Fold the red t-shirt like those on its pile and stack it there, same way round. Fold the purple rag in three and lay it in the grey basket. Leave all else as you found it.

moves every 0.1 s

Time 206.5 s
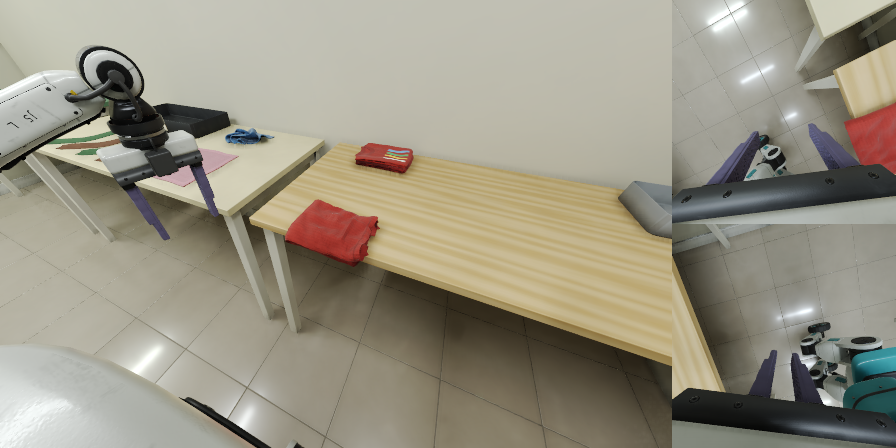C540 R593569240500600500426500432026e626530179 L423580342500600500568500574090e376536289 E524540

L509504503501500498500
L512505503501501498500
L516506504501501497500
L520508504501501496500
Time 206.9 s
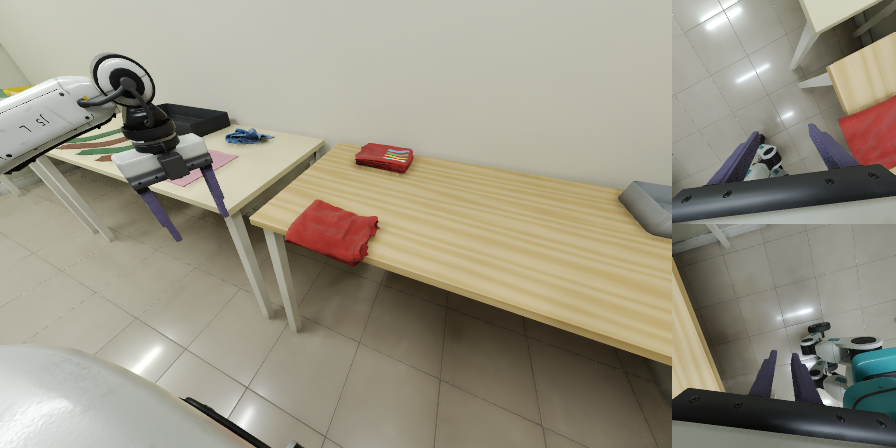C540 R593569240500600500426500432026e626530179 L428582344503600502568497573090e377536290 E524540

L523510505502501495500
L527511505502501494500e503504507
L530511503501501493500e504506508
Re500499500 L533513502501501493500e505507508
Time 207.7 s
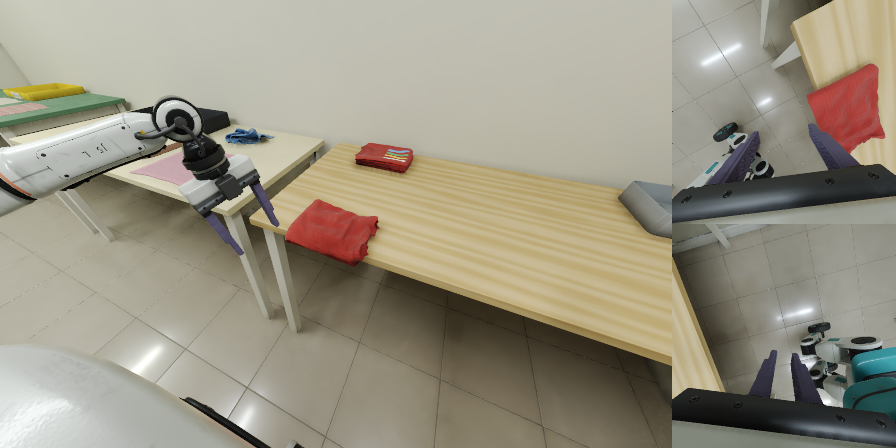C540 R593569240500600500426500432026e626530179 L457593345526597504567480572090e382541297 E524540

L548514491498499486500e506514506
L549513488496498485500e505513505
L550511485495498484500e505516504
L550509482494497483500e506520503
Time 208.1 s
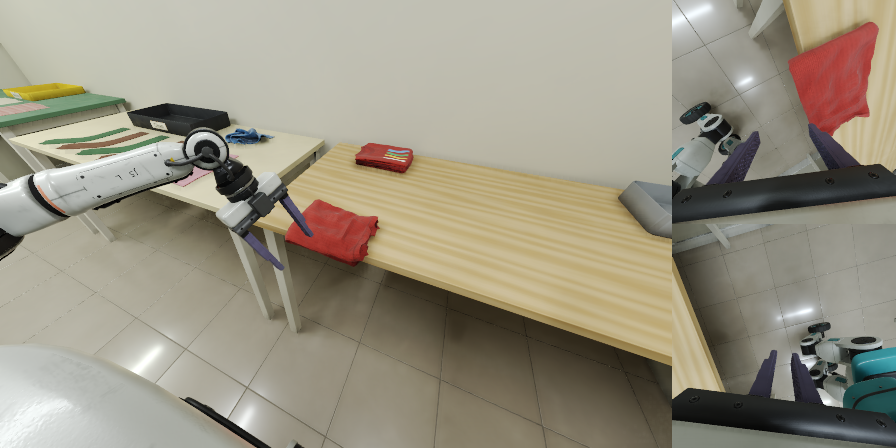C540 R593569240500600500426500432026e626530179 L479599340546589499559470575090e385548300 E524540

L549507481493496482500e505522501
L548503480492495481500e505523499
L546499480491493480500e505523497
L543496480489492480500e503525494
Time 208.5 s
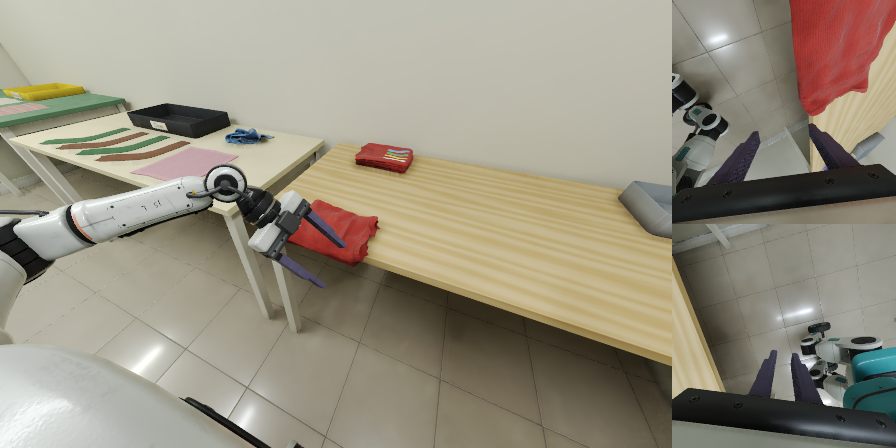C540 R593569240500600500426500432026e626530179 L500601331569572494543465583090e387558300 E524540

L538493482488491480500e504527492
L534489485487490480500e502527489
L529486489486488480500e501526486
L523485493485487480500e500526482
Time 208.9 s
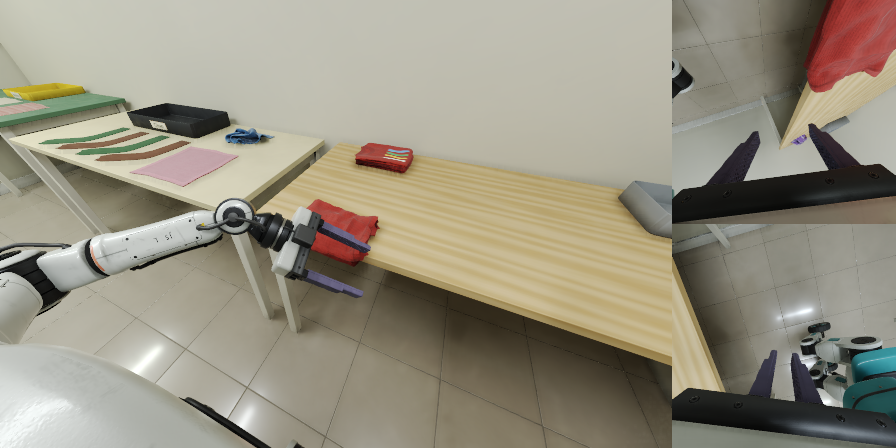C540 R593569240500600500426500432026e626530179 L516596324588547495520473594090e388570296 E524540

L516484498485486480500e498525479
L510484502484485481500e498524477
L504485507484484482500e497522474
L498486510484483482500e497521471
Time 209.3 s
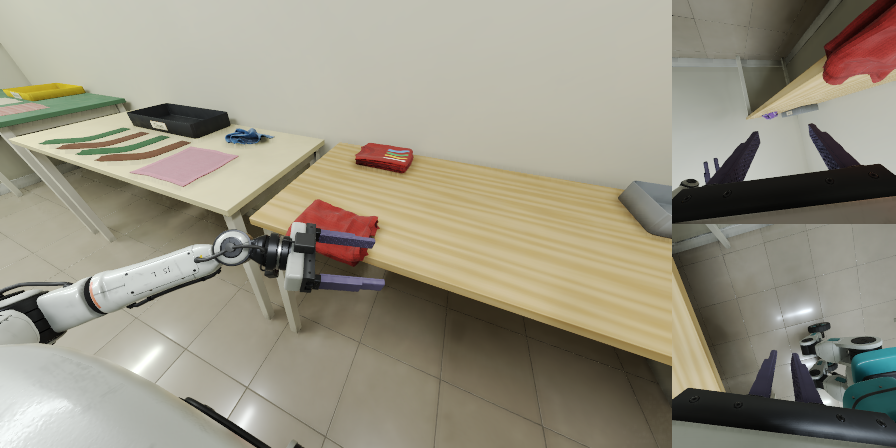C540 R593569240500600500426500432026e626530179 L520589325598520508492496600090e387580286 E524540

L493488510482483482500e498521469
L491490507479484481500e500523466
L490492504476485480500e503524461
L487495502473486479500e506524457
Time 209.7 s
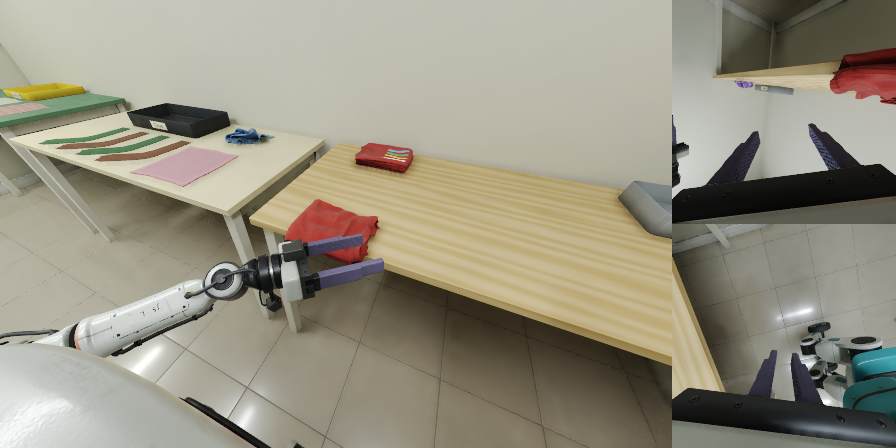C540 R593569240500600500426500432026e626530179 L517584328595498530472532590090e387590271 E524540

L483498503472486479500e507522453
L479503505473485480500
L474508507474484482500
L470513508475484484500
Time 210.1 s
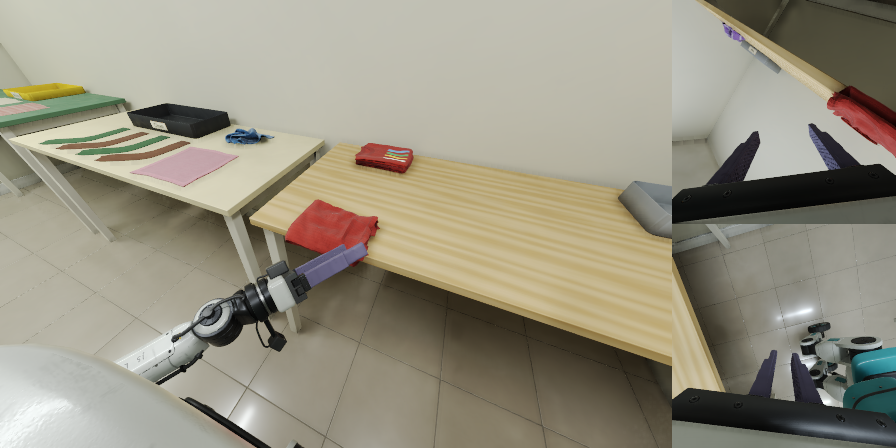C540 R593569240500600500426500432026e626530179 L507586330583489554471574560090e390597250 E524540

L468516507477484485500
L467519506478484487500
L466521504480485489500
L466522502482486490500
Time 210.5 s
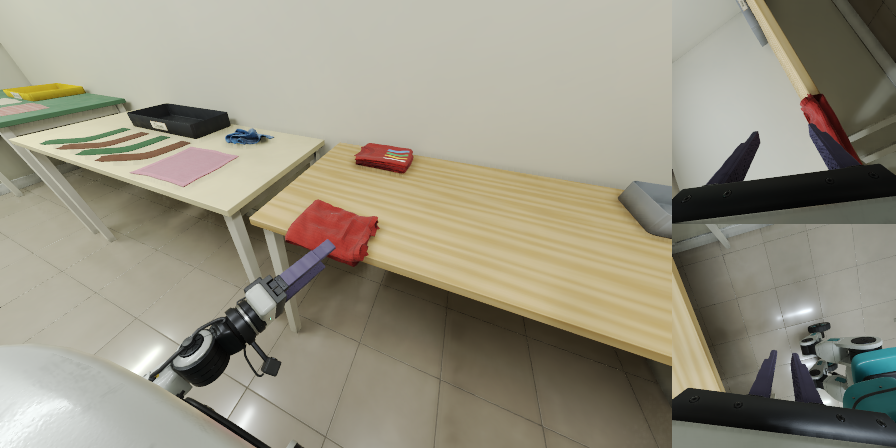C540 R593569240500600500426500432026e626530179 L492594333566496575477594525090e393597231 E524540

L468522500483486491500
L471521498485487493500
L473519497487489494500
L476517496489490495500
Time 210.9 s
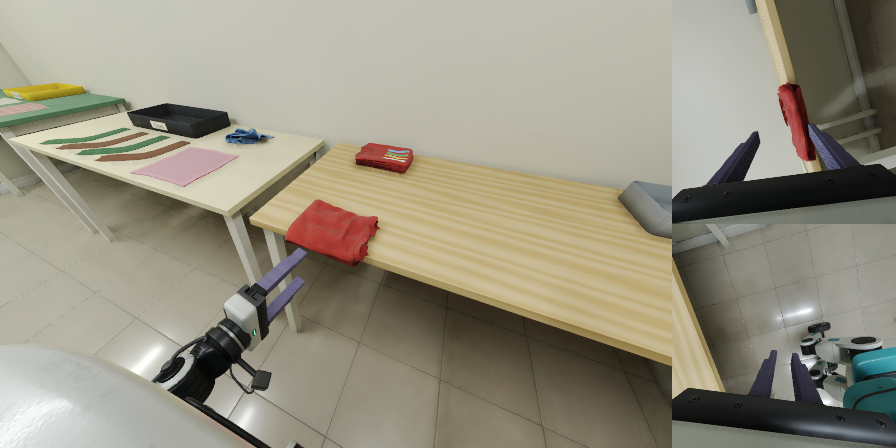C540 R593569240500600500426500432026e626530179 L479603332551508586487599498090e396594218 E524540

L479515496491492497500
L483512496493493497500e508495482
L488509497495495498500e509497485
L492506498497496499500e505498491
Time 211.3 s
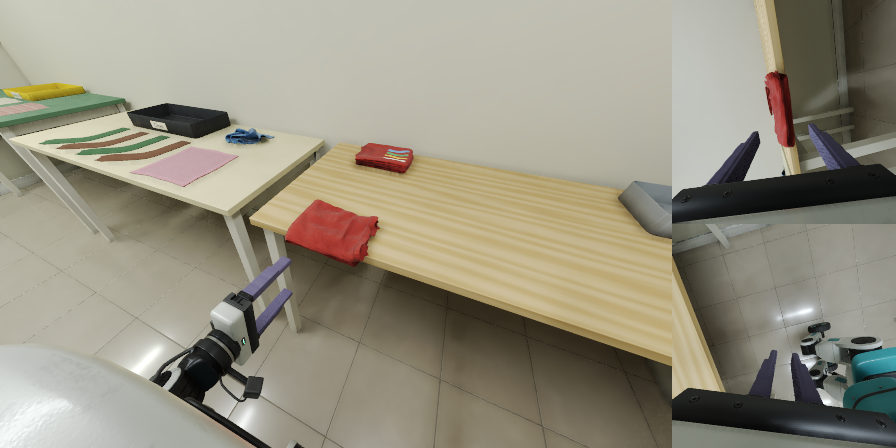C540 R593569240500600500426500432026e626530179 L471609331542516589492599486090e398591210 E524540

L495503499e501499496
Le500500498
hold
hold
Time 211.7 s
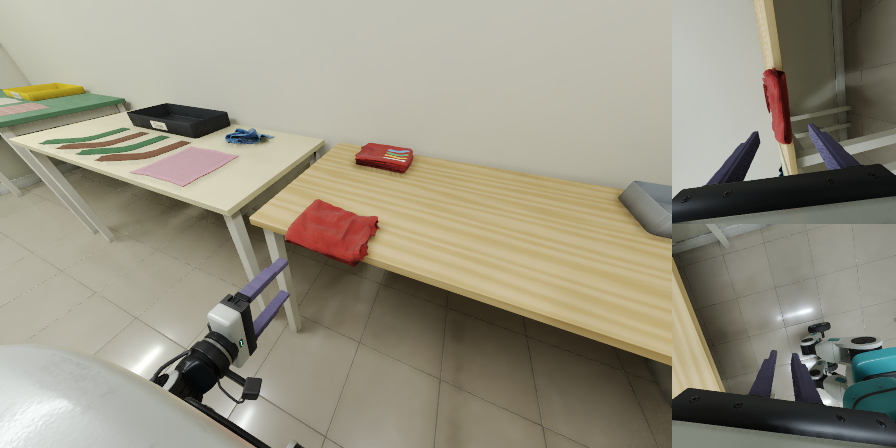C540 R593569240500600500426500432026e626530179 L470609330541517590493599485090e399591209 E524540

L508501506501500499500
L514503513
L516504516502500499500
L515504515502500499503
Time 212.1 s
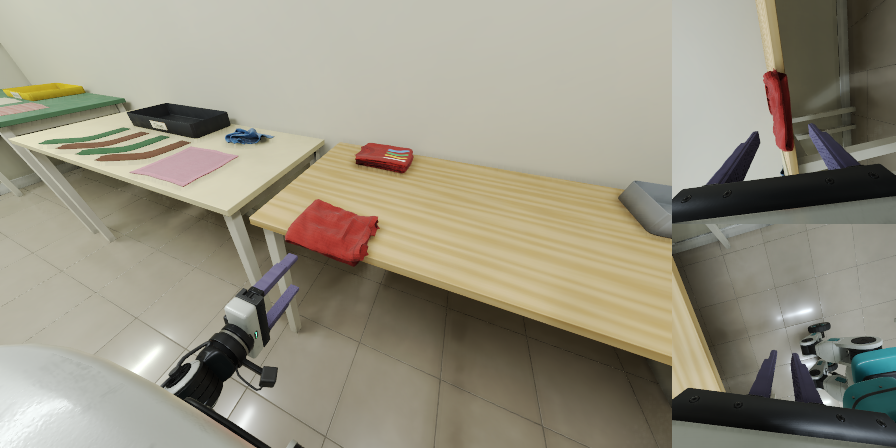C540 R593569240500600500426500432026e626530179 L476611336541514590494599487090e402597214 E524540

L514503514502500499500
L513502514502500499504
L513502513503501499500
L511502513503501499500
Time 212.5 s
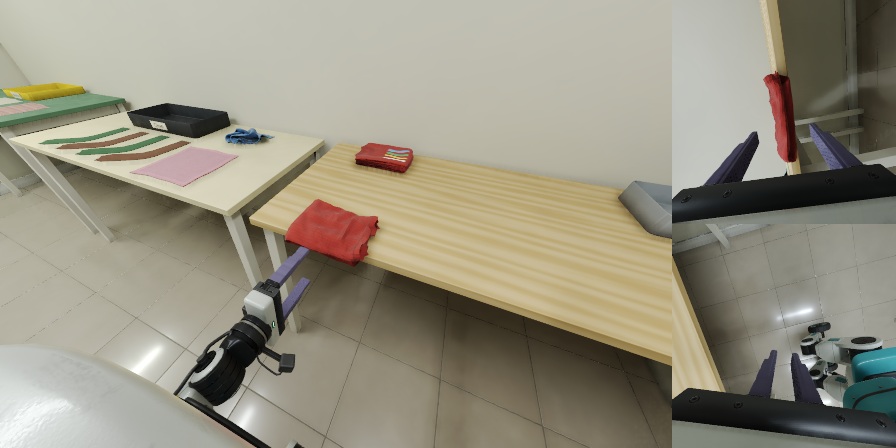C540 R593569240500600500426500432026e626530179 L482611342541510591496600491094e409603219 E524540

L510502513502500499500
L509501513502500499500
L508501513501500499500
L506501513
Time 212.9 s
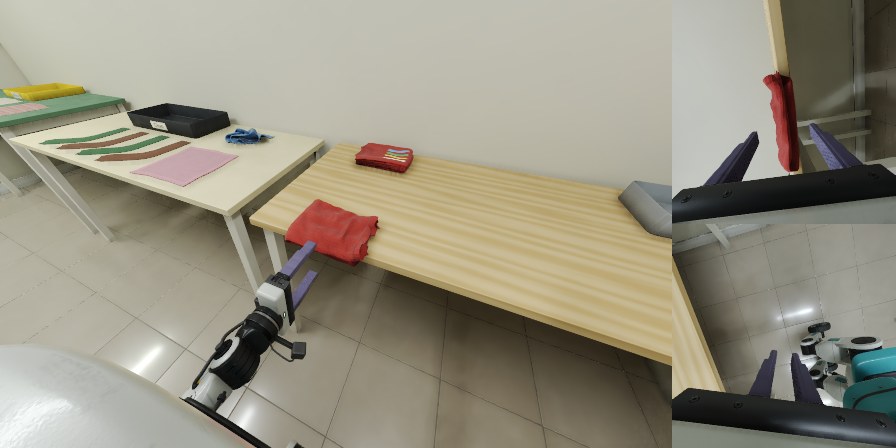C540 R593569240500600500426500432026e626530179 L485612348541507591497600493094e414608224 E524540

L506501512
L507500512e498504518
L506500512
L505501511
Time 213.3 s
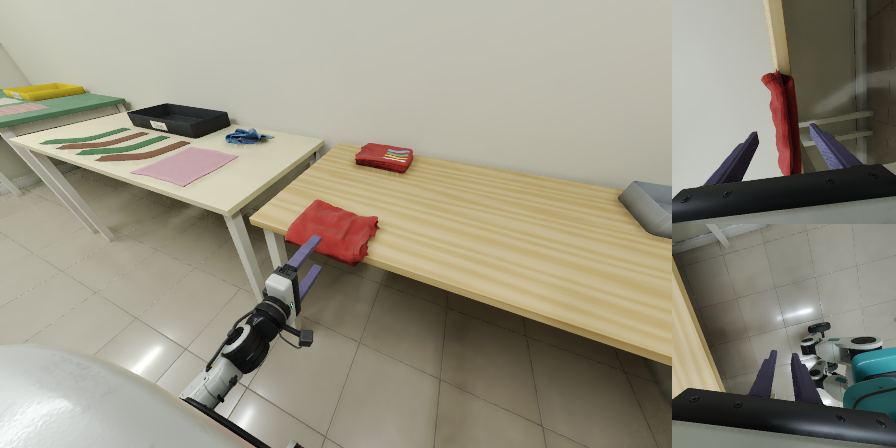C540 R593569240500600500426500432026e626530179 L488612353541507591497600493094e414610231 E524540

L506501510
L506500511
L505500510
L504501509
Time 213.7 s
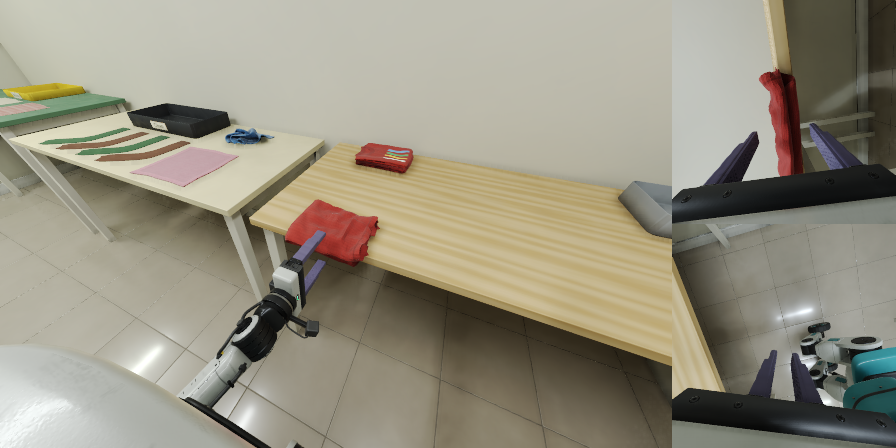C540 R593569240500600500426500432026e626530179 L490613358541507591497600493094e416612237 E524540

L502500505
hold
L500500500
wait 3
L500500500500500500492
hold
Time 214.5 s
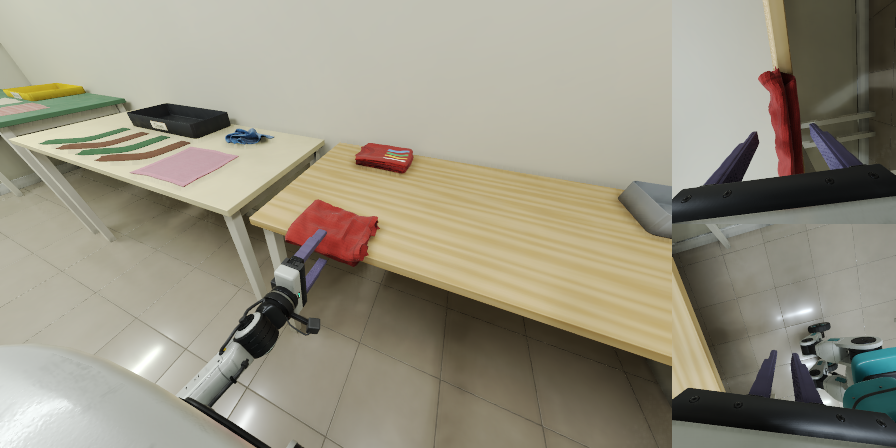C540 R593569240500600500426500432026e626530179 L491613359541507591497600493093e416612239 E524540

hold
hold
L500500500500500500492
hold
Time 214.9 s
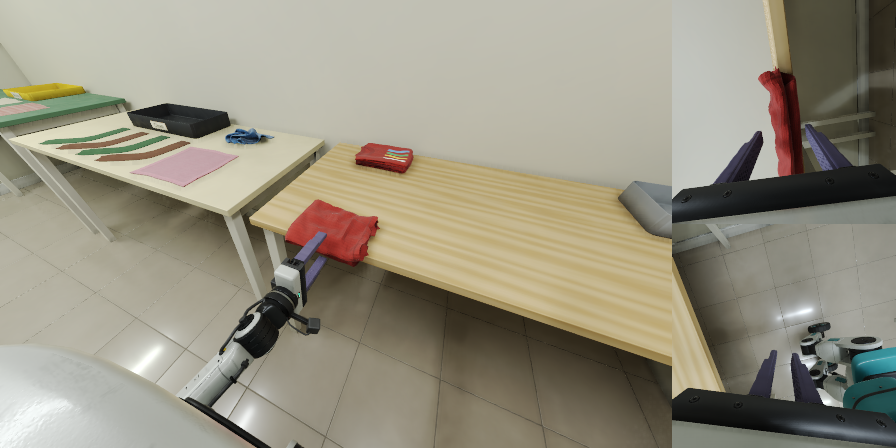C540 R593569240500600500426500432026e626530179 L491613359541507591497600493078e416612239 E524540

hold
hold
L500500500500500500491
hold
L500501501
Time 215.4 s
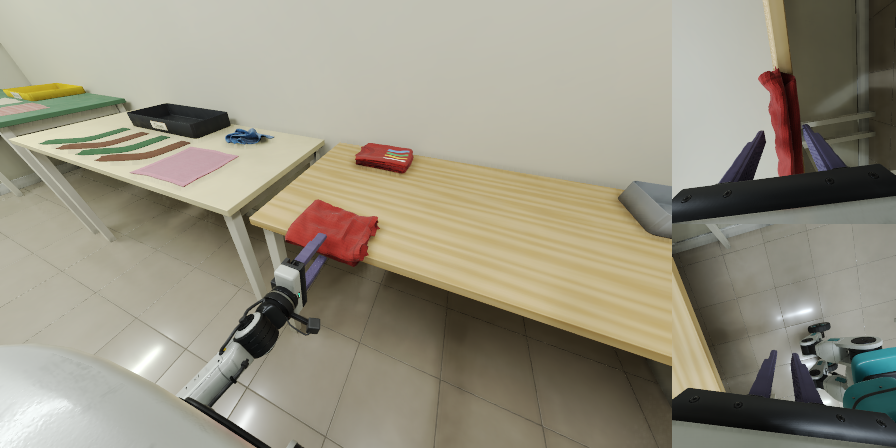C540 R593569240500600500426500432026e626530179 L491613359541507591497600493069e416612239 E524540

hold
hold
L501499501
L501499502
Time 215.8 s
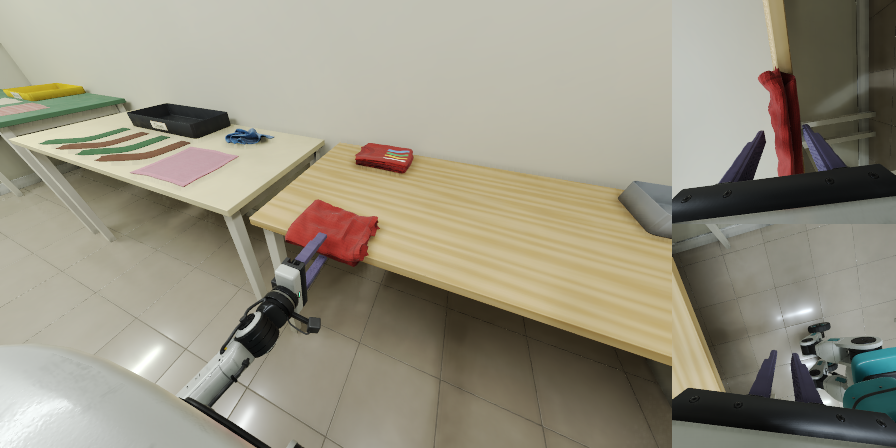C540 R593569240500600500426500432026e626530179 L491613359541507591497600493069e416612239 E524540

L501500502
L502501503
L502500504
L502500504
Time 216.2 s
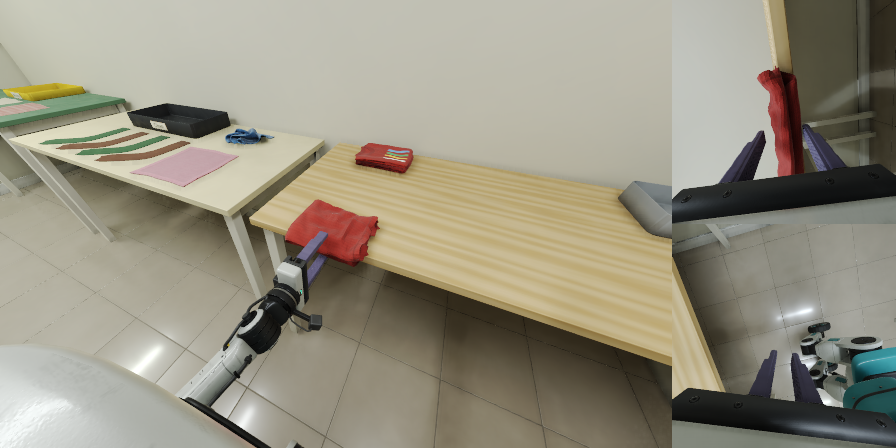C540 R593569240500600500426500432026e626530179 L492613361541507591497600493069e417613240 E524540

L502500504
L501500504
hold
L500500500
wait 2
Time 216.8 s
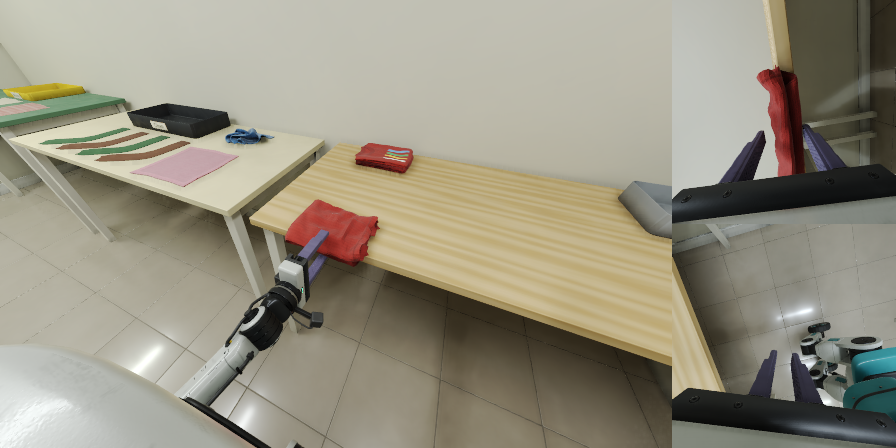C540 R593569240500600500426500432026e626530179 L492613362541507591497600493069e417613242 E524540

L500500500500500500493
hold
hold
hold
L500500500500500500492
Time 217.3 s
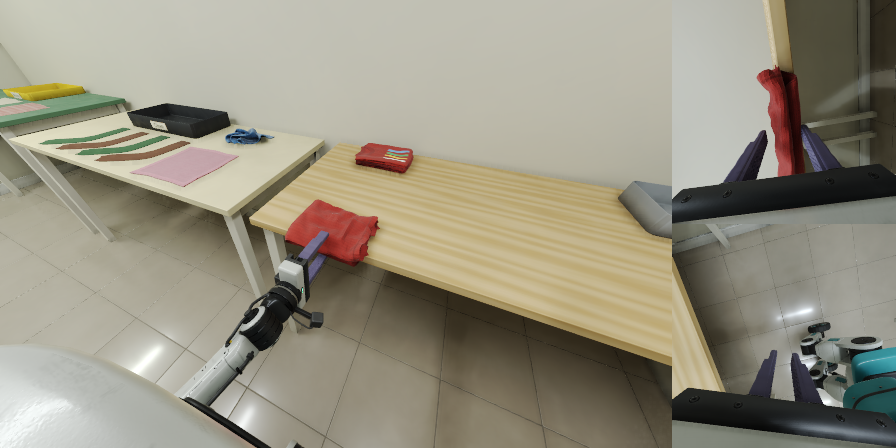C540 R593569240500600500426500432026e626530179 L492613362541507591497600493062e417613242 E524540

hold
hold
hold
L500500500500500500492
hold
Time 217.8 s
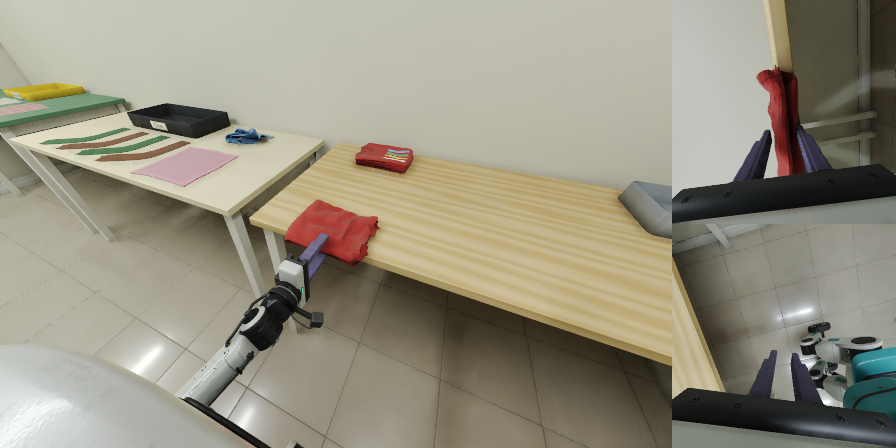C540 R593569240500600500426500432026e626530179 L492613362541507591497600493046e417613242 E524540

hold
hold
L500500500500500500493
hold
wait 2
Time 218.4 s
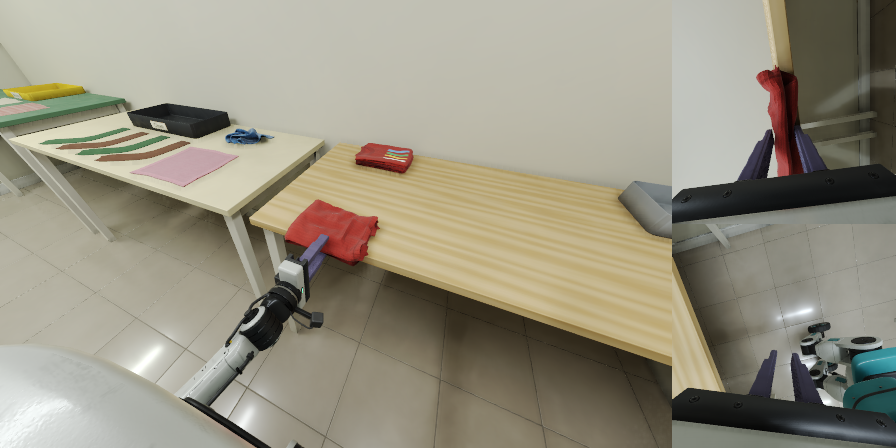C540 R593569240500600500426500432026e626530179 L492613362541507591497600493039e417613242 E524540

L500500500500500500492
hold
hold
hold
L500499500500500500491
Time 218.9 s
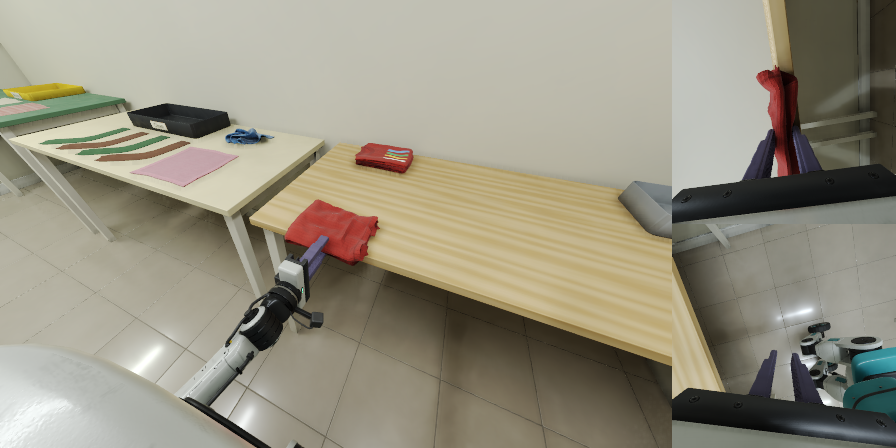C540 R593569240500600500426500432026e626530179 L492613362541507591497600493031e417613242 E524540

hold
hold
hold
L500500500500500500490
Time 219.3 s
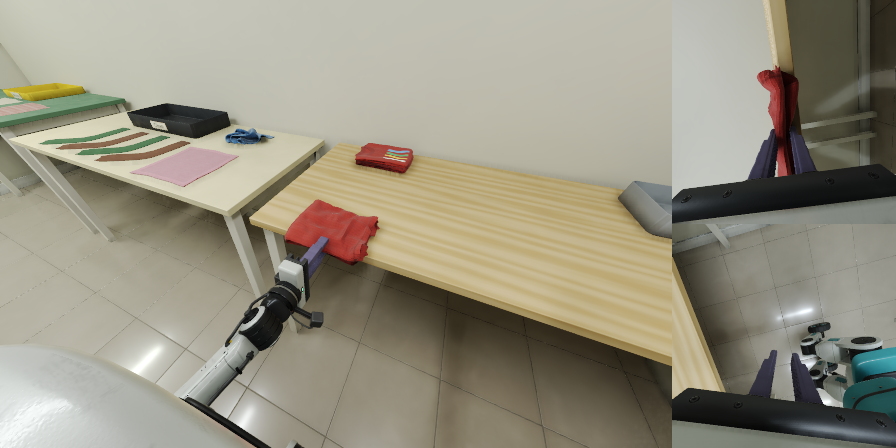C540 R593569240500600500426500432026e626530179 L492612362541507591497600493013e417613242 E524540

L500500500500500500490
L500500500500500500494
L500500500500500500494
L500500500500500500494
hold
L500500500500500500494
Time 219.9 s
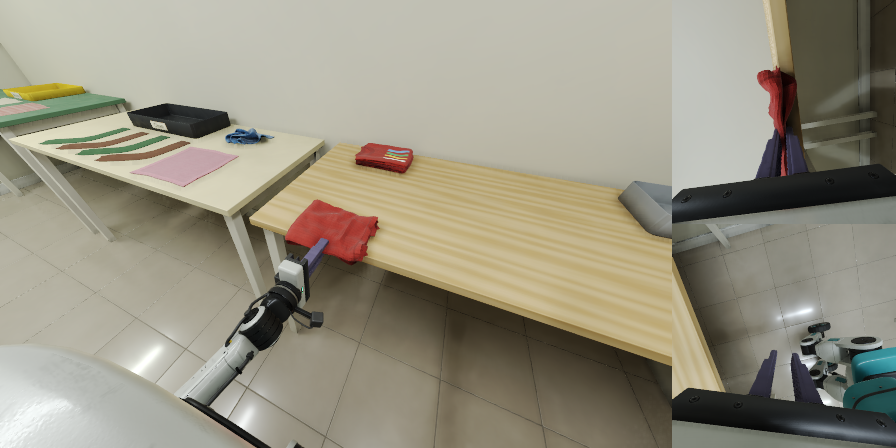C540 R593569240500600500426500432026e626530179 L492612362541507591497600493009e417613242 E524540

hold
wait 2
L500495501498500501500
L500491501495500502500e478493524
L500490500494500503500e476491528
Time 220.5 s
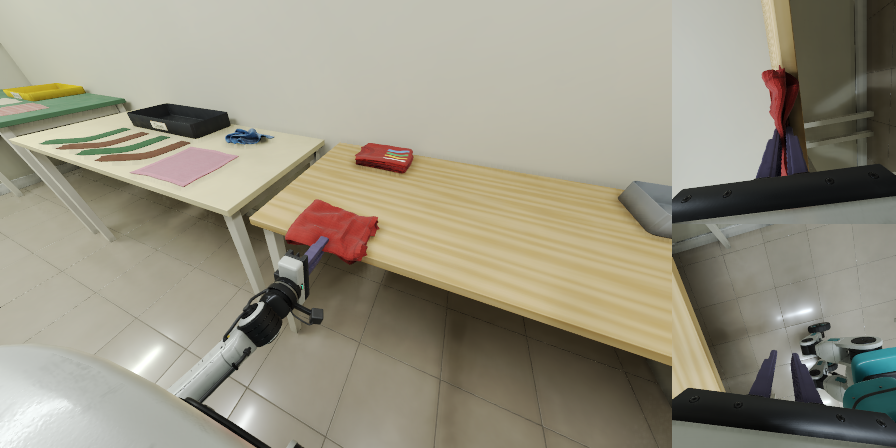C540 R593569240500600500426500432026e626530179 L492610362541511590496599489009e413611247 E524540

L500489500493500503500
L500487501492500503500
L501487501490500504500
L501486502489500505500
